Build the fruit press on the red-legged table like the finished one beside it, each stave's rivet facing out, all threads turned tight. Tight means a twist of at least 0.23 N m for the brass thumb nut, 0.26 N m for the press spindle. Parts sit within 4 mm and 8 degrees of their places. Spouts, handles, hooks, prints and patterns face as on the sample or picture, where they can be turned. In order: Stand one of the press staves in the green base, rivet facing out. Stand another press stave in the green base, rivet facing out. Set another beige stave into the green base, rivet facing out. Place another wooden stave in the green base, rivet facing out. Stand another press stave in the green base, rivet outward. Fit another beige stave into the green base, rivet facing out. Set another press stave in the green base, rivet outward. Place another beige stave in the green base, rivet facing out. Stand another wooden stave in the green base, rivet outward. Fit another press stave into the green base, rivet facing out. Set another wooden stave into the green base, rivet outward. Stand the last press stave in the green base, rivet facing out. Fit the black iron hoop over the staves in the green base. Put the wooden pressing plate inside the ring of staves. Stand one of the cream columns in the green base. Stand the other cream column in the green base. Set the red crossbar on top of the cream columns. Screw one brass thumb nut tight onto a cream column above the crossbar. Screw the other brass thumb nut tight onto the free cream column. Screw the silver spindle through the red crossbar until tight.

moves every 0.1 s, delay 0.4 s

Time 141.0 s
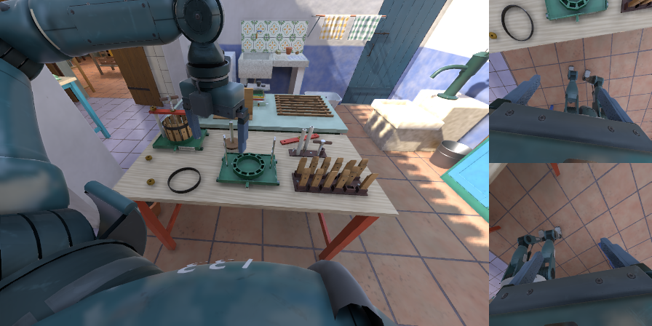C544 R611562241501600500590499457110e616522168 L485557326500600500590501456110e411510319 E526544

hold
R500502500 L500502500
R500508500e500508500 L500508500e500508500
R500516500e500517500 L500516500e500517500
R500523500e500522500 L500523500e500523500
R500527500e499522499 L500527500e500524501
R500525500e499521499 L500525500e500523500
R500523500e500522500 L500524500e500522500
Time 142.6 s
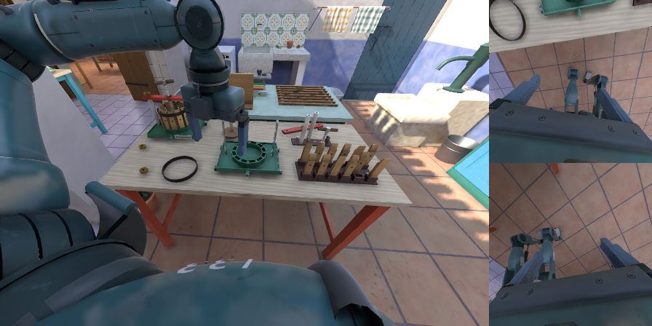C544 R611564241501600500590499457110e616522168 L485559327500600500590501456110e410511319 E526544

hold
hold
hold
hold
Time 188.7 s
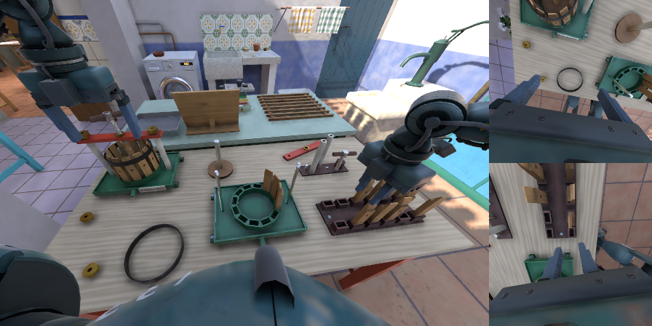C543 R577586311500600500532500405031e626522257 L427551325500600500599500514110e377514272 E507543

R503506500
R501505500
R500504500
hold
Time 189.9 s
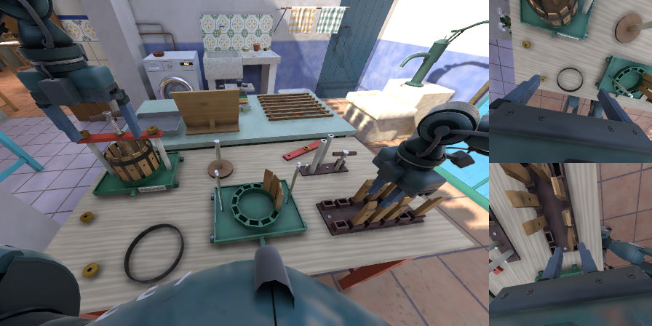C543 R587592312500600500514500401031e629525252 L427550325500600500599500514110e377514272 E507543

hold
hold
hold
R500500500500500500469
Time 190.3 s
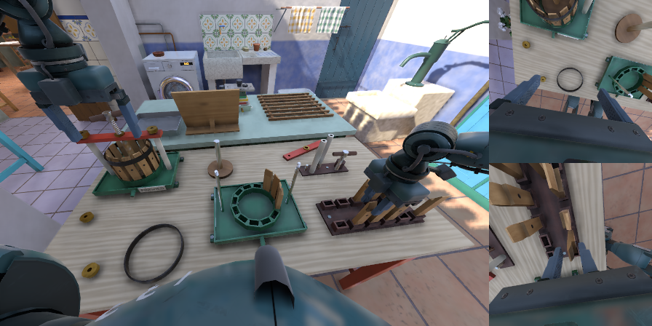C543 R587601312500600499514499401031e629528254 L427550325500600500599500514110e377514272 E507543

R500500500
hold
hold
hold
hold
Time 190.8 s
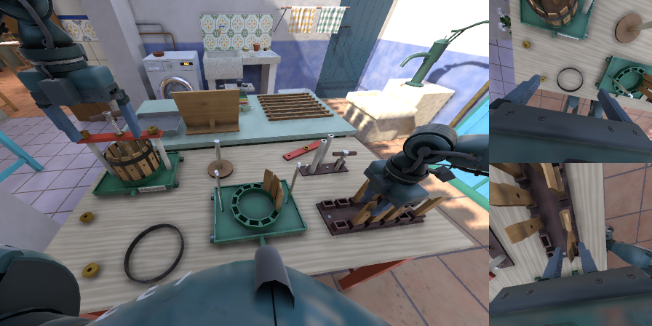C543 R587601312499600500514500401026e629528253 L427550325500600500599500514110e377514272 E507543

R500493500
R500482500
R495474499500498500500
R485473497500495500500e496487503
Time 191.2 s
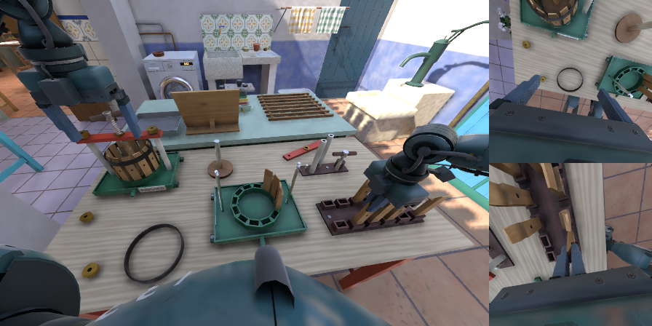C543 R587601312499600500514500401006e629528253 L427550325500600500599500514110e377514272 E507543

R471478494500491500500
R458484491500486500500
R451489490500483500500
R449492492500481500500
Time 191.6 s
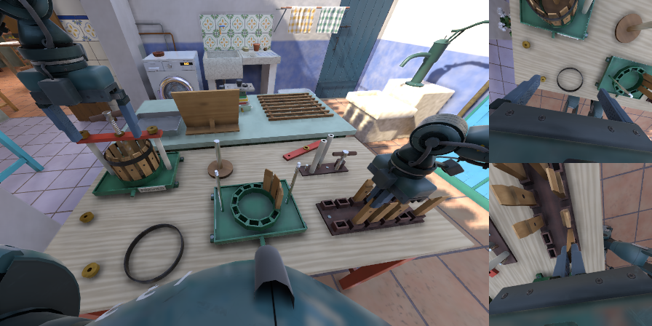C543 R586595312499600500515500401006e629527252 L427550325500600500599500514110e377514272 E507543

R449494495500481500500e477484533
R450495499499481501500e473484534
R451494503499481501500e468486535
R450494508500481501500e465490535
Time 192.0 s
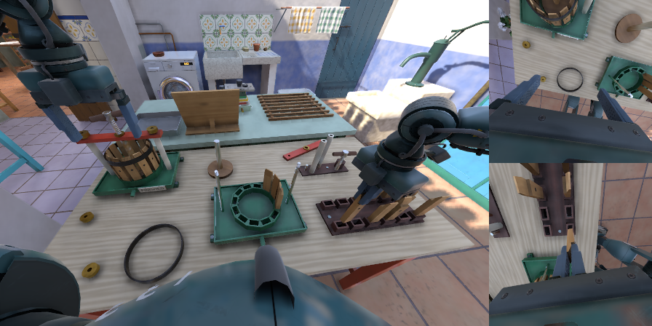C543 R570587309500600500533500406006e625521259 L427550325500600500599500514110e377514272 E507543

R450494512500482501500e462492534
R450495514500483501500
R456497513500486501500
R467499510500490501500
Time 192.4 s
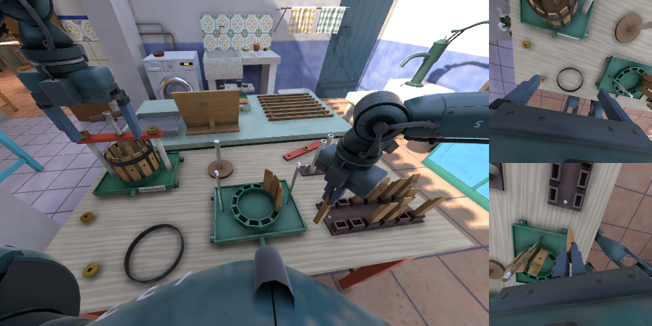C543 R549585308500600500558499419006e613514274 L427551325500600500599500514110e377514272 E507543

R480503507501494500500
R490506504
R496508502
R499507500500500501500
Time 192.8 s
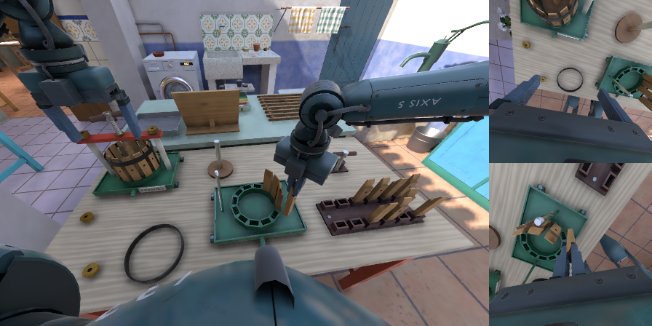C543 R529583314500600499576500435006e597512288 L427551325500600500599500514110e377514272 E507543

R500505500
R501503500
hold
hold
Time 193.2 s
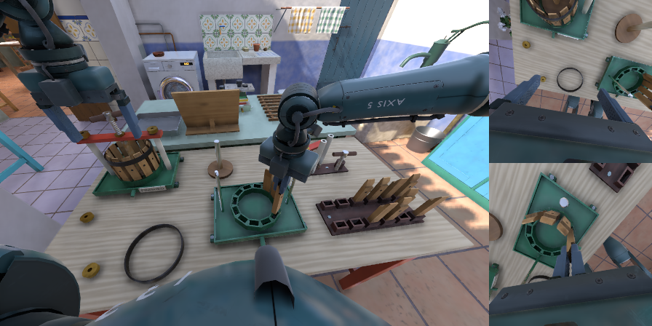C543 R523585316500600500579500439006e591514292 L427551325500600500599500514110e377514272 E507543

R500500500
hold
hold
R500501500
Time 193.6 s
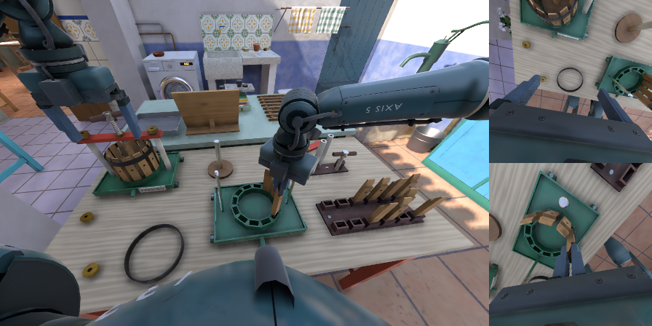C543 R523586316500600500580501439006e591514292 L427551325500600500599500514110e377514272 E507543

R500503499499500499500
R499505499
R499506499
R500506500
R501506500
R500506500
R500506500
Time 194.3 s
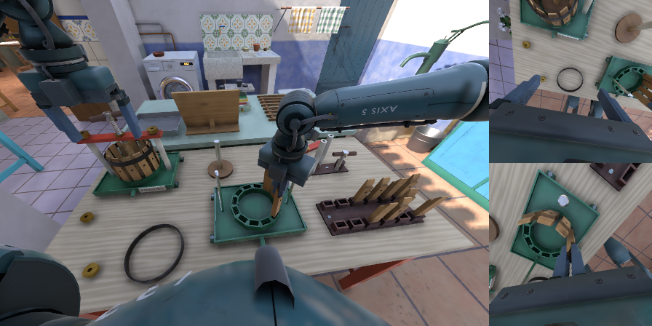C543 R523588316500600499580499439006e591515292 L427551325500600500599500514110e377514272 E507543

R500505500
R500505500
R500506500
R500506500
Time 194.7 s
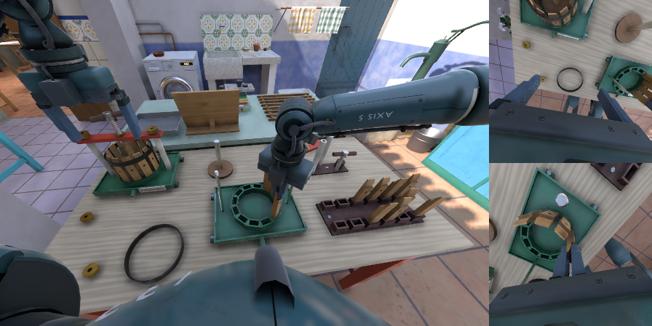C543 R523591316501600499580499439006e591516293 L427551325500600500599500514110e377514272 E507543

R500506500e497499501
R500506500
R500505500
hold
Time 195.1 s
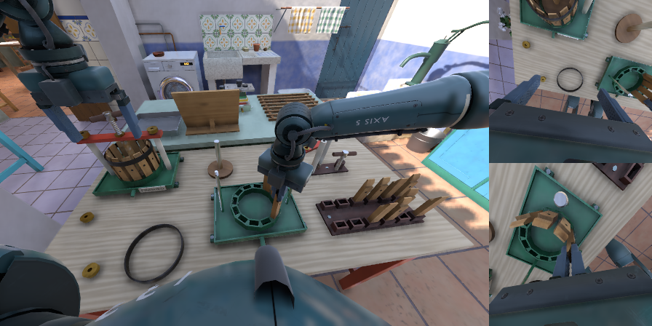C543 R523593316500600499579499439006e590517294 L427551325500600500599500514110e377514272 E507543

R500501500
hold
hold
R500500500500500500525
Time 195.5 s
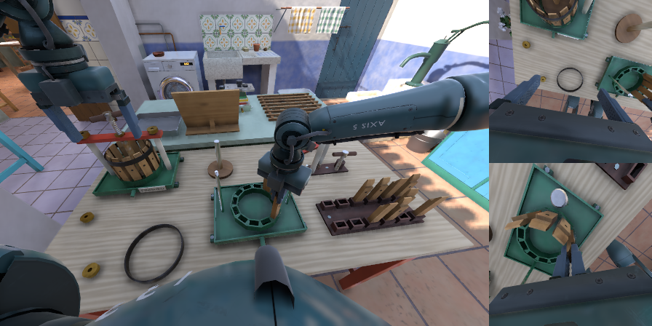C543 R523595316500600499579499439006e590518294 L427551325500600500599500514110e377514272 E507543

hold
hold
hold
hold
hold
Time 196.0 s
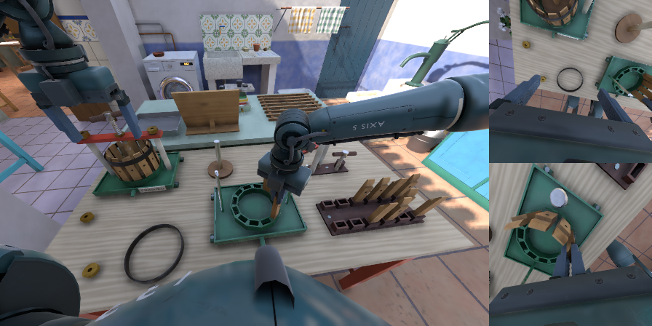C543 R523595316500600499579499439006e590518294 L427551325500600500599500514110e377514272 E507543

R500495500
R500484500
R503478500
R508480500500502500500
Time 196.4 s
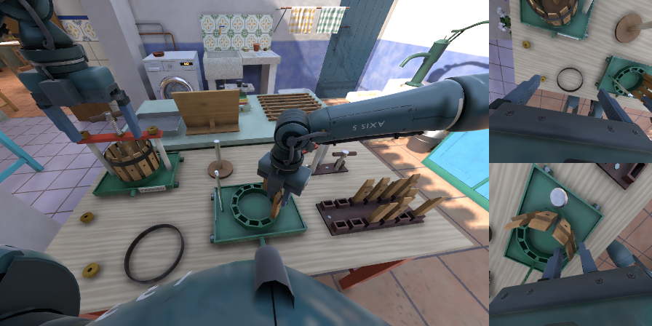C543 R523595316500600499579499439031e590518294 L427551325500600500599500514110e377514272 E507543

R519486501500504500500
R534493501500508500500
R547497501500512499500
R553499501500514500500e538501470
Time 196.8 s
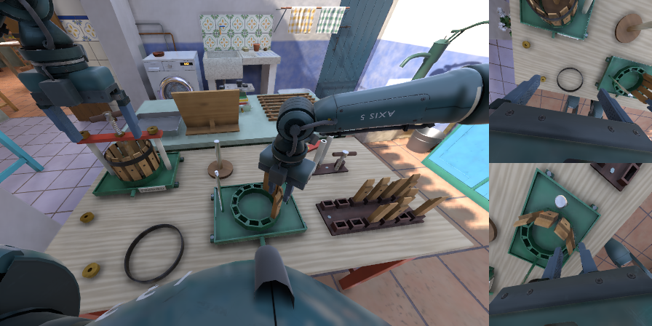C543 R524589316500600500579499439031e591516293 L427551325500600500599500514110e377514272 E507543

R554500502500516500500
R554499504500517500500
R553500507500518499500
R553500511500518499500
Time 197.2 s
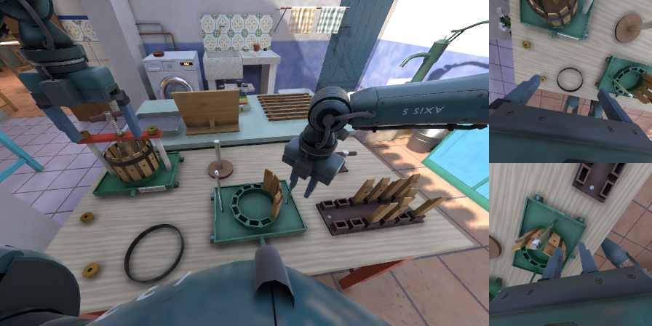C543 R539586316500600500570500429031e602515285 L427551325500600500599500514110e377514272 E507543

R552500515500518499500
R551500519500518499500e512505483
R549501522500517499500e508503488
R546500523500515500500e505503493
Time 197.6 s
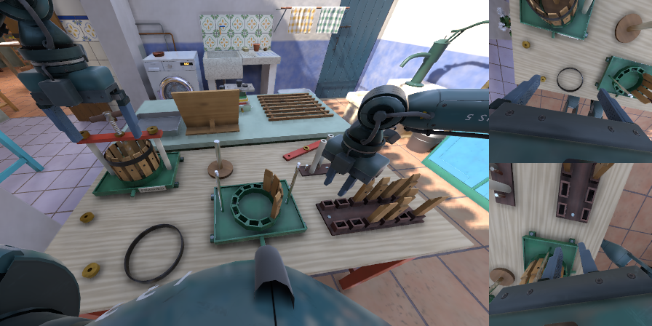C543 R562586318500600500550500414031e616517272 L427551325500600500599500514110e377514272 E507543

R542501521500512500500
R534503517501509499500
R525505512501506499500
R515506508500504500500
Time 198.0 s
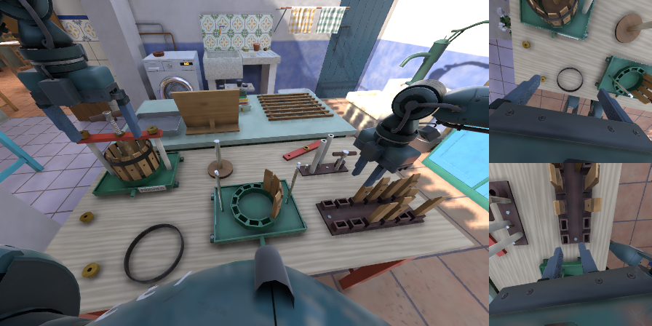C543 R584586326500600500527500404031e622520264 L427551325500600500599500514110e377514272 E507543

R507506504500502500500
R502506502
R500505500
hold
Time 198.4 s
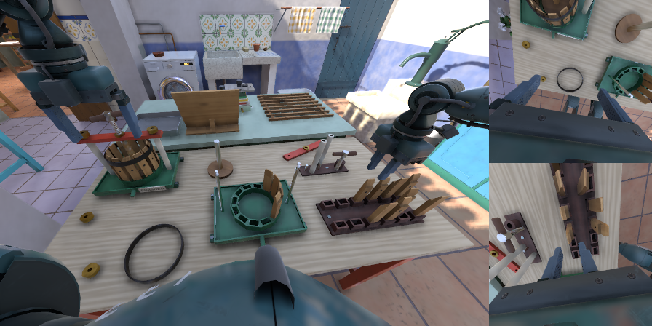C543 R597587332500600500515500401031e623522263 L427551325500600500599500514110e377514272 E507543

R500501500
hold
hold
R500509500
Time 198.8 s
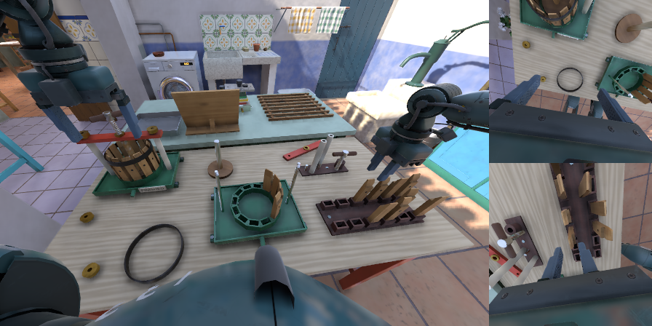C543 R598590333500600500514500401031e623523264 L427551325500600500599500514110e377514272 E507543

R501519499
R501525499
R501524500
R500518500
R500510500
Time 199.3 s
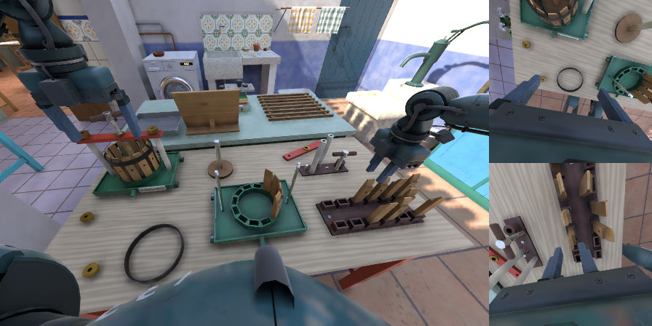C543 R598592333500600500514500401031e623524264 L427551325500600500599500514110e377514272 E507543

hold
hold
R500500500500500500469
hold
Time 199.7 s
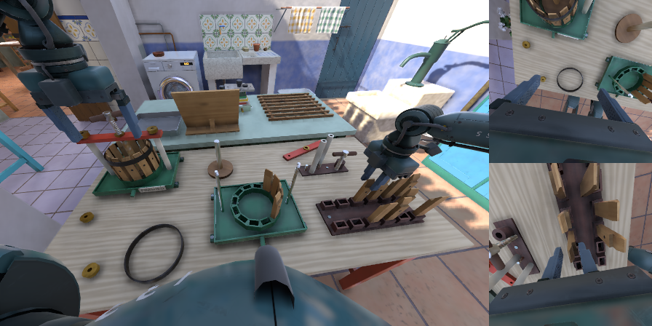C543 R599601332500600500514500401031e623528265 L427551325500600500599500514110e377514272 E507543

hold
hold
hold
hold
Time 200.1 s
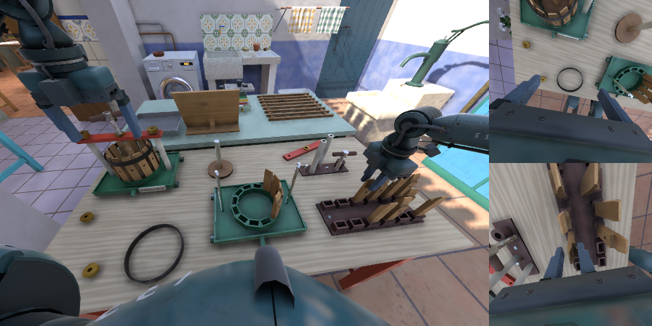C543 R599601332500600500514500401022e623528265 L427551325500600500599500514110e377514272 E507543

R500499500
R500490500
R499478500
R490473498e499488497
R480475495500499500500e497487500
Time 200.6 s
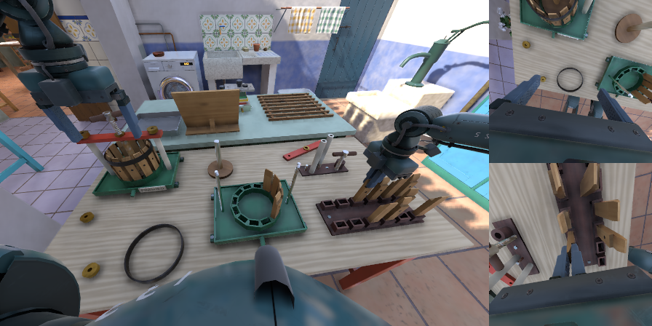C543 R599601332500600500514500401006e624528265 L427551325500600500599500514110e377514272 E507543

R467476491500497500500e495486502
R457474488500497500500e493485505
R452473487500497500500e490484508
R451474486500497500500e487483511
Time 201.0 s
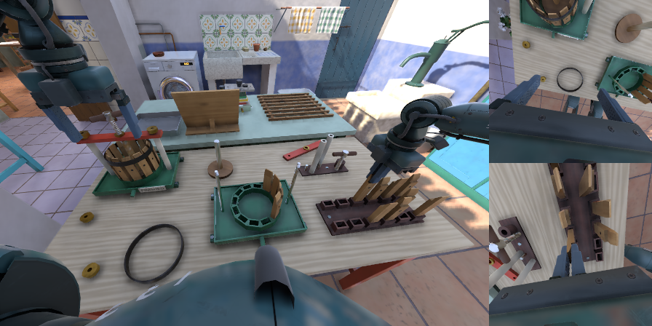C543 R597594332500600500514500401006e623525264 L427551325500600500599500514110e377514272 E507543

R451476486500496500500e485483512
R451475486499496500500e483482514
R451475487499496501500e480482515
R451475487500496501500e478481515
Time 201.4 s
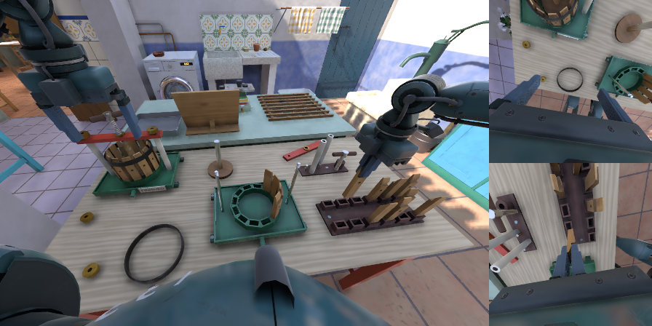C543 R580583328500600501518500402006e621519266 L427551325500600500599500514110e377514272 E507543

R451475486500496500500e475480515
R451475486500496500500e472480515
R451475487500496501500e470481514
R451476487500496501500e468481513
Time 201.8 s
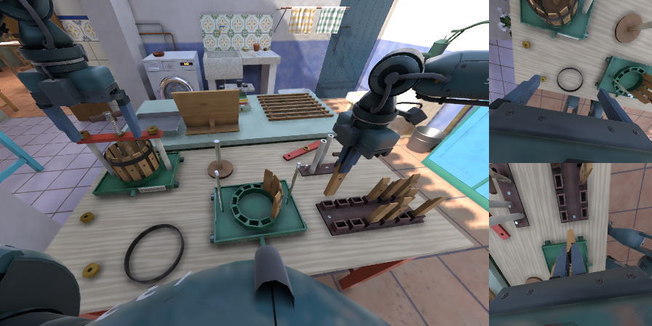C543 R559572322500600500523500403006e613511272 L427551325500600500599500514110e377514272 E507543

R454482487500496501500e468484512
R458491488500496500500e470489512
R467504491500497501500e476496512
R476518493500498501500e482502512
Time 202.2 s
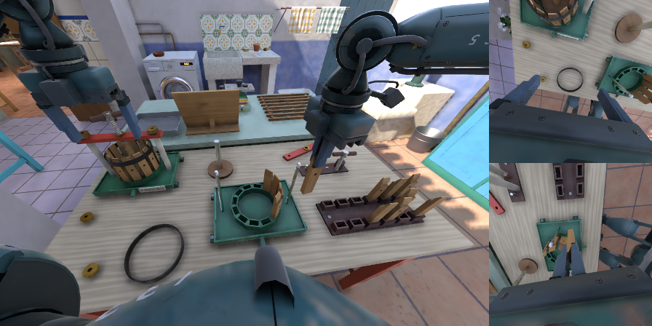C543 R538562316500600500529500404006e602502278 L427551325500600500599500514110e377514272 E507543

R486534496499498500500e489509513
R493544498500497500500e493515514
R497546499500497501500e498517512
R499542499500498501500
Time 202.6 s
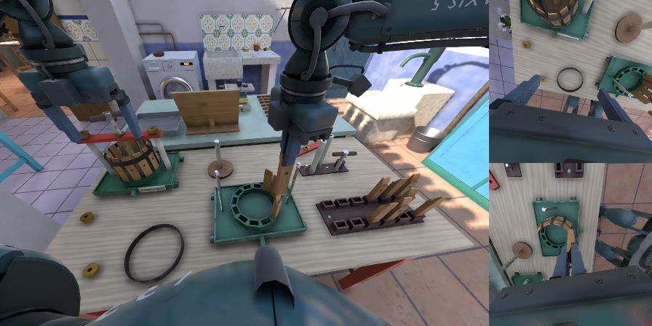C543 R521557312500600501534500406006e589497283 L427551325500600500599500514110e377514272 E507543

R500533500500499500500
R500523500500499500500
R500514500
R501509500
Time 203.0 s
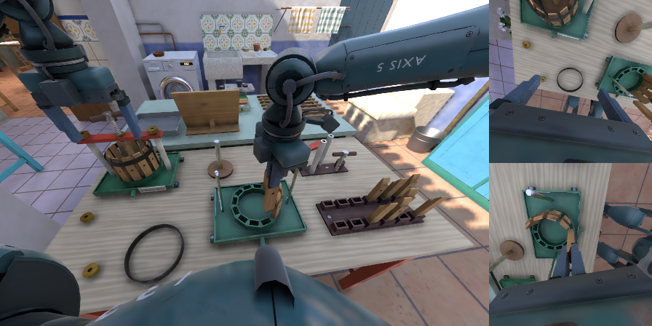C543 R517574311500600500537500407006e585503289 L427551325500600500599500514110e377514272 E507543

R500504500
R500502500
hold
hold
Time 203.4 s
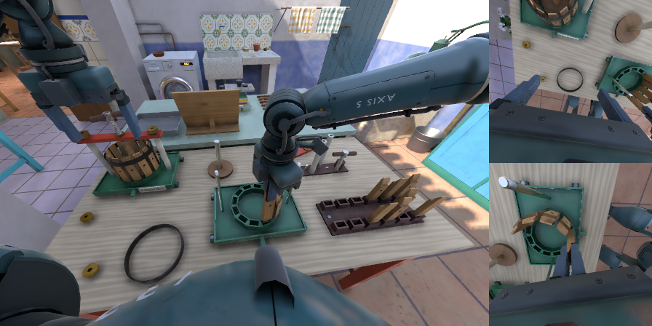C543 R517585311500600500539500408006e585508292 L427551325500600500599500514110e377514272 E507543

hold
R500501500
R499502500500500499500
R499504500
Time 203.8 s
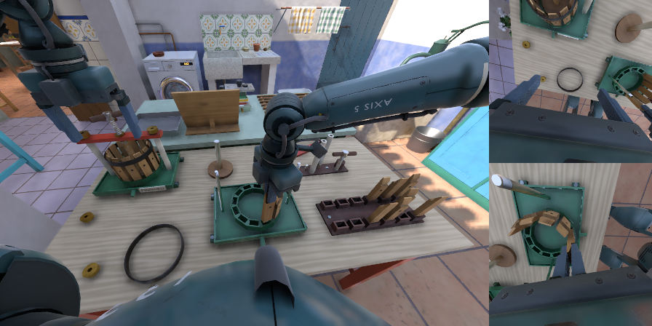C543 R517587311500600500539500408006e584508292 L427551325500600500599500514110e377514272 E507543

R499505500
R500506500
R501506500
R500506500
R500506500
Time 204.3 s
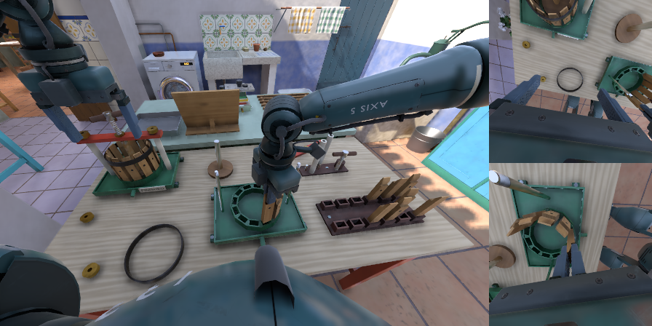C543 R516588311501600500539500408006e584508293 L427551325500600500599500514110e377514272 E507543

R500506500
R500506500
R500505500
R500505500
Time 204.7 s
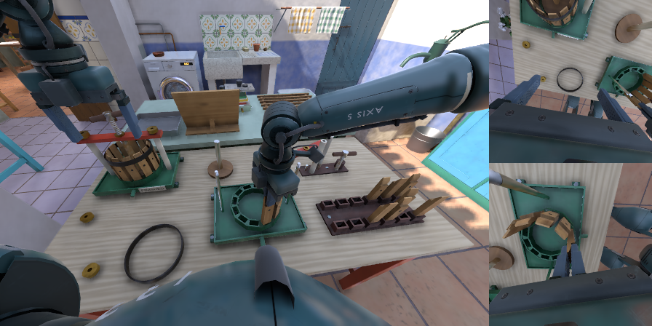C543 R517590311501600500539499408006e583510294 L427551325500600500599500514110e377514272 E507543

R500506500
R500506500
R500505500
R500504500
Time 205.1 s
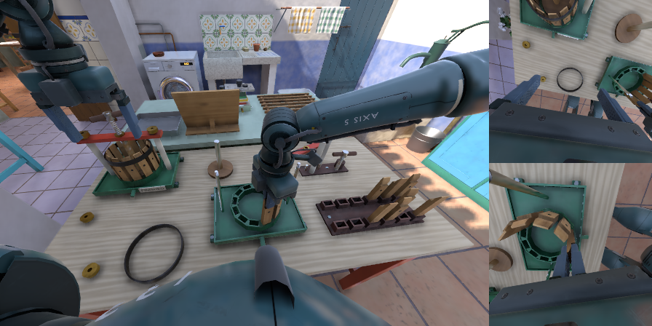C543 R517593311501600500539500408006e583511294 L427551325500600500599500514110e377514272 E507543

hold
hold
hold
R499499500500500500525
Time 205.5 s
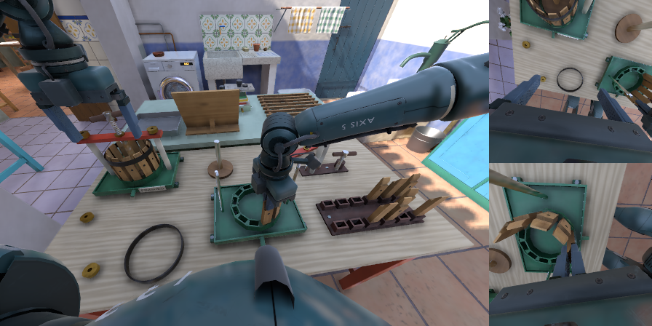C543 R517595311501600500539500408006e583512295 L427551325500600500599500514110e377514272 E507543

hold
R500500500
hold
hold
hold
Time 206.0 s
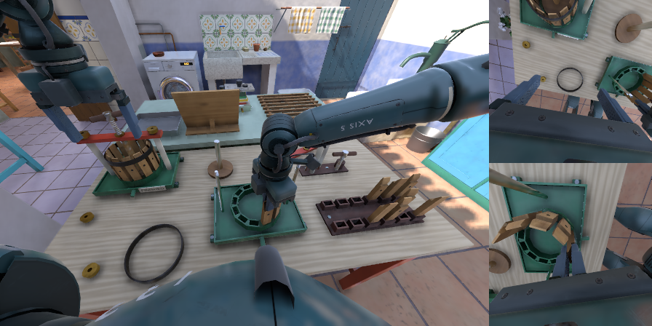C543 R517595311501600500539499408007e583512295 L427551325500600500599500514110e377514272 E507543

R500494500
R500483500
R503477500
R511480501500501500500e511488490
